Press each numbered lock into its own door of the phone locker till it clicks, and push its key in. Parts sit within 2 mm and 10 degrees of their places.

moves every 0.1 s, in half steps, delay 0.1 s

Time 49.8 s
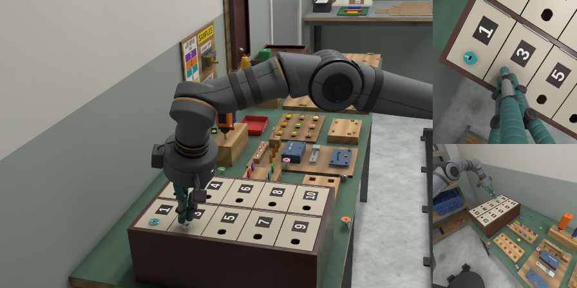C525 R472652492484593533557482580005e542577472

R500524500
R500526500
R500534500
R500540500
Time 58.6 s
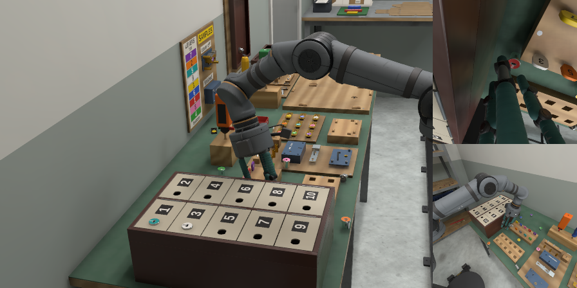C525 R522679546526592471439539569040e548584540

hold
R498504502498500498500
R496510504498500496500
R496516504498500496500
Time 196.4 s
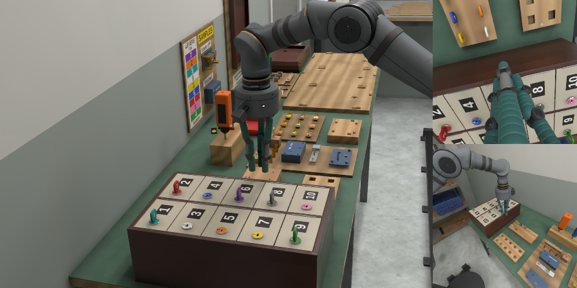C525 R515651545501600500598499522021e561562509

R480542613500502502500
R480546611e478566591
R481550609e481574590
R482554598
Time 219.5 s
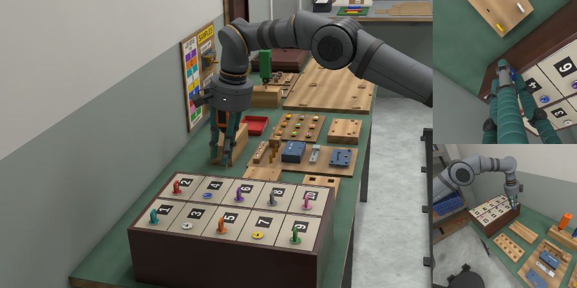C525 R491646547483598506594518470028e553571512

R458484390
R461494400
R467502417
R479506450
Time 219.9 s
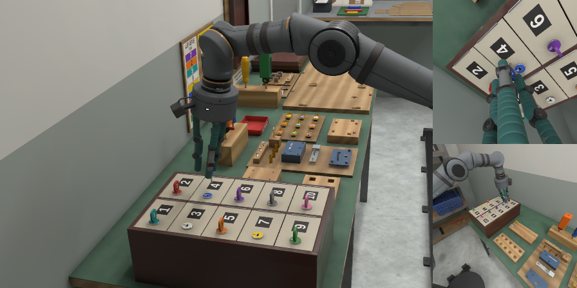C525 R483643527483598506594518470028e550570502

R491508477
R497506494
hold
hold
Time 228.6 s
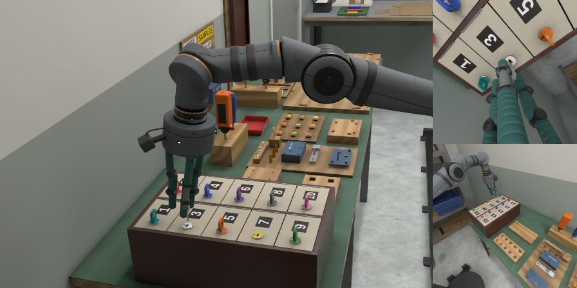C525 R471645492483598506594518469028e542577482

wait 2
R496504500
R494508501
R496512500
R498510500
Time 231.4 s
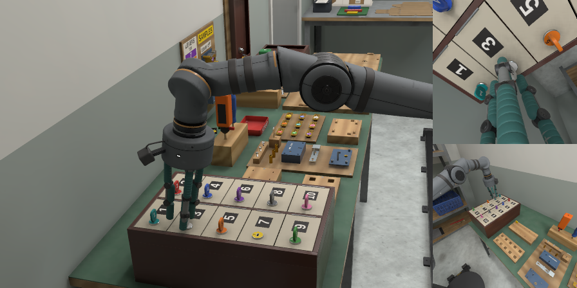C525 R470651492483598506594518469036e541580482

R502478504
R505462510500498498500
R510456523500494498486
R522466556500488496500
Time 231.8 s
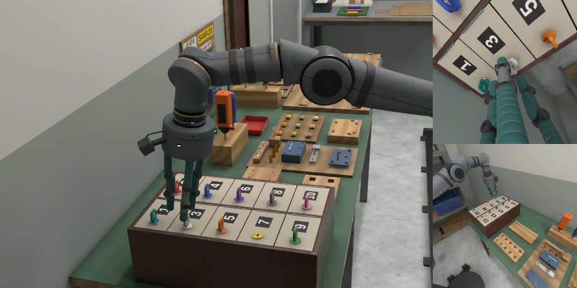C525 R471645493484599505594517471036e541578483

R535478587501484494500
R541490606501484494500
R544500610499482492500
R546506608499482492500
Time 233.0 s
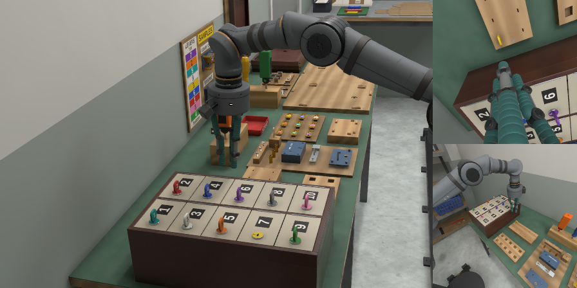C525 R499656559497600500599503512022e550574527

R514586537500486496500
R508570519500488498500
R503544508502492500500
R500520502502496500500
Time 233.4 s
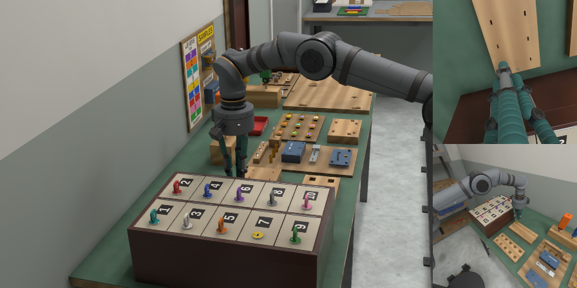C525 R501671565500600500598500521022e548583532

R500506498
hold
hold
R498510500
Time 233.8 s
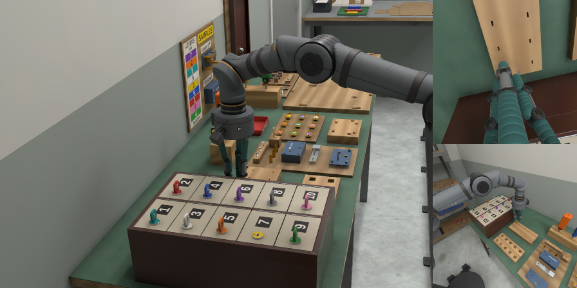C525 R501672564500600500598500521022e548584532

R496522500
R496530500
R498532500
R498526500
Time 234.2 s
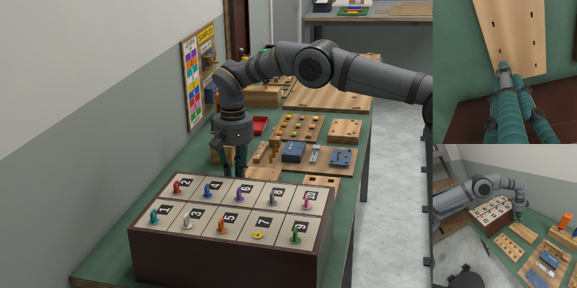C525 R501678564500600500598500521022e547588532

R500518500500500500478
hold
hold
R500500500
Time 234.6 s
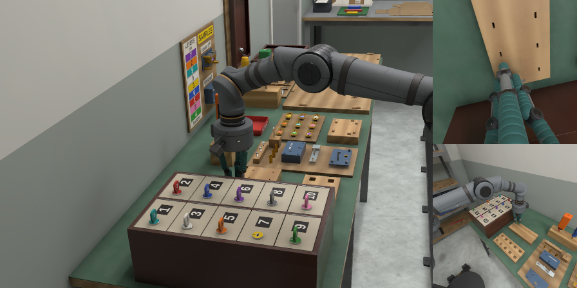C525 R500680564500600500598500521010e547589533

hold
hold
hold
hold
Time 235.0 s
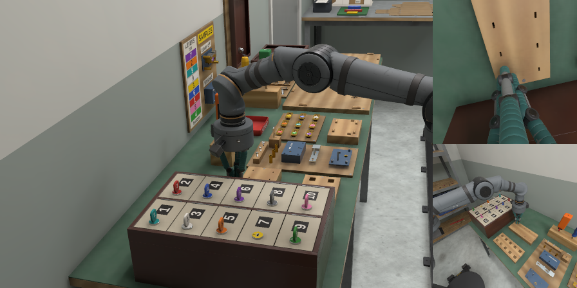C525 R500680564500600500598500521006e547589533

hold
hold
R500486500
R500468500
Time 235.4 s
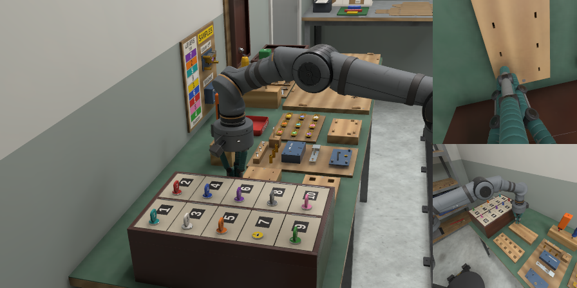C525 R500679565500600500598500521006e547589532

R502440496e507466491
R501418490e509454487
R503400472e511436475
R507394451e514426460
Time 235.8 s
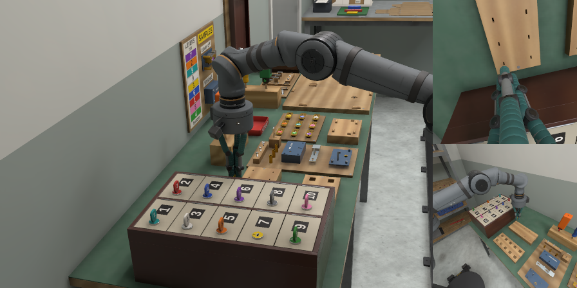C525 R501662562499600500598501521006e549578529

R510402426500498498500e518426440
R514418406
R514438390500498498500
R513454380
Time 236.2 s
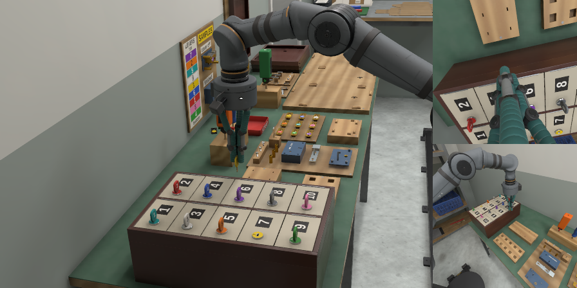C525 R503644543499600500598501522006e554562513

R515468376
R517478374
R517482374500498498500
R515484374
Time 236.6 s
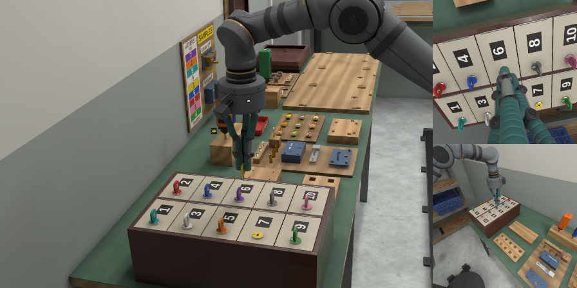C525 R506638516499600501597501523006e560553494

R515492374498498498500
R515502376
R514520390e517504432
R512534408
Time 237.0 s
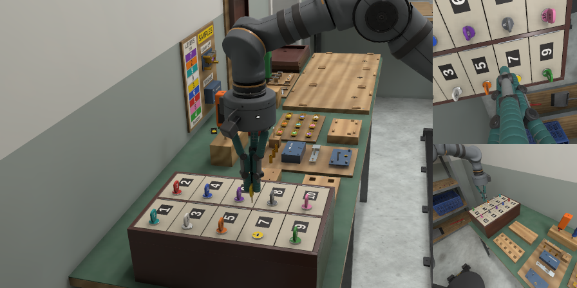C525 R508638492499600500597500524006e564550481

R508538443500498500500
R502532478
R500518496
R500506500
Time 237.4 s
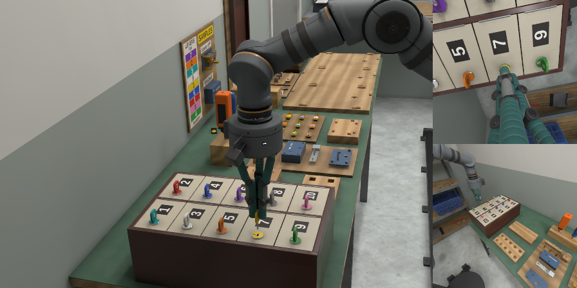C525 R510645481500600500597500524006e565553472

R500500500500500500500
hold
hold
R500504500
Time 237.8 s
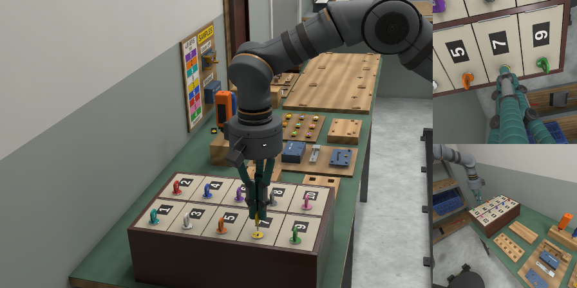C525 R510645481500600500597500524006e565553472

R498508498
R498510498
R498512500
R502512500
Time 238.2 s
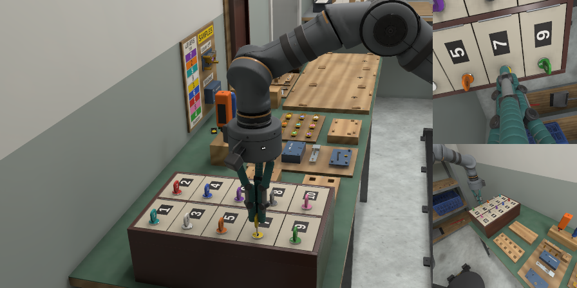C525 R509647481500600500597500524006e565554472

R502510500
R500510500
R500512500
R500512500
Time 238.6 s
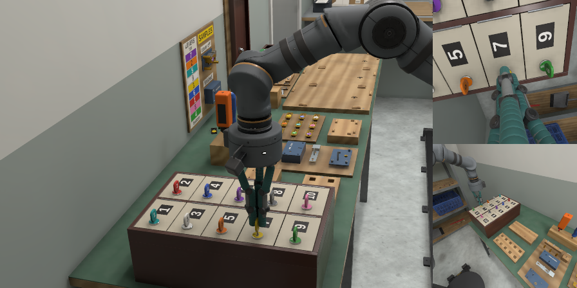C525 R510650481500600500597500524006e564555472

R500510500
R500510500
R500510500
hold
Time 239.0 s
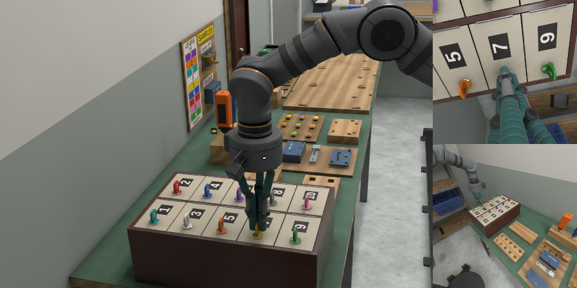C525 R510652481500600500597500524006e564556472

hold
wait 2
R498500500500500500500
hold
hold
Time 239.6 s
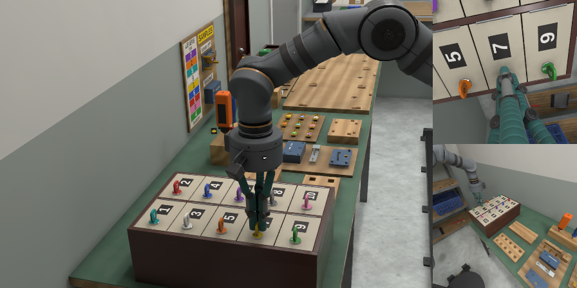C525 R510652481500600500597500524006e564556472

hold
R500502500500500500515
R500504500
R500506500
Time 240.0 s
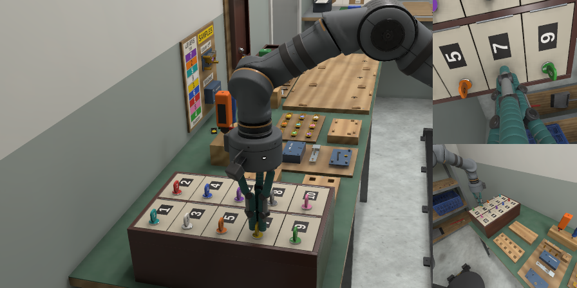C525 R510652481500600500597500524012e564556472

hold
hold
hold
R500496500
R500486500
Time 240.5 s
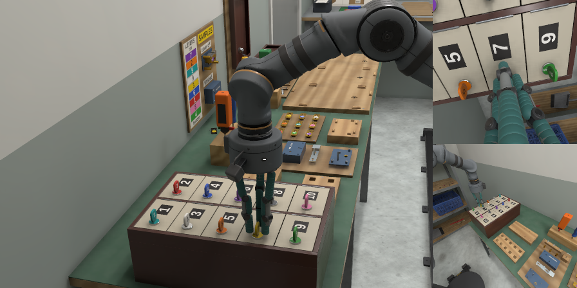C525 R510652481500600500597500524021e564556472

R500470500500500500529
R500452500
R504436500
R512420497
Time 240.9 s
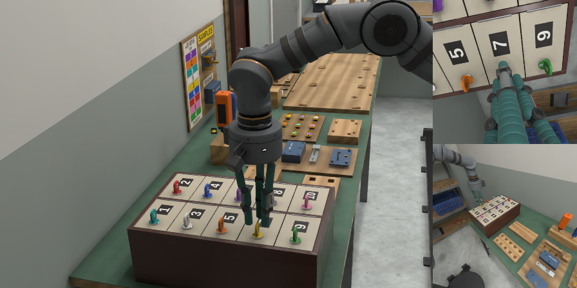C525 R510646481499600500597501524026e565553472

R517418494
R521442492
R517474494
R512500497
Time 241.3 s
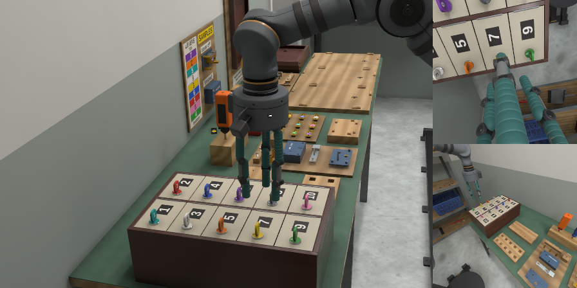C525 R513630480499600500597501524050e571546472

R504510500
hold
hold
hold
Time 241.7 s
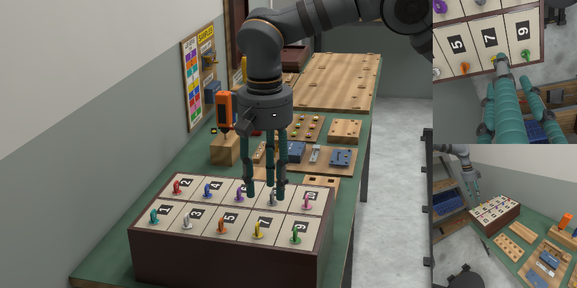C525 R514631480500600500597500524050e572545472

hold
hold
hold
hold
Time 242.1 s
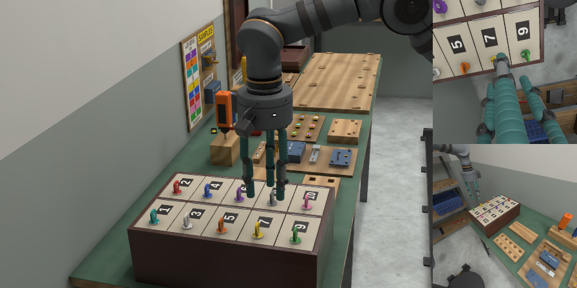C525 R514631480500600500597500524050e572545471

hold
hold
hold
hold
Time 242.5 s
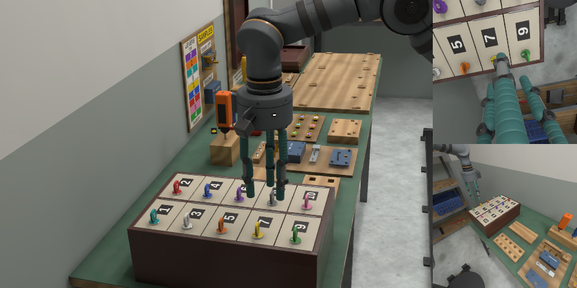C525 R514631480500600500597500524050e572545472

done
